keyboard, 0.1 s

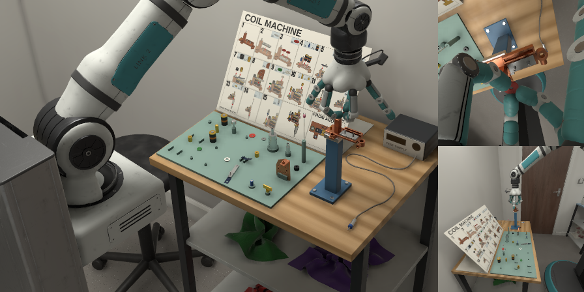R 229 929 1361, -1 100 0, -44 0 -90, 12, tips 0 -14 132, 100 -32 140, 8 11 132, -8 11 132, -94 -30 143. Base. Camera 1162, -4 59 81, 100 6 0

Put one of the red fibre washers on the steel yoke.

> d1 f9 x12
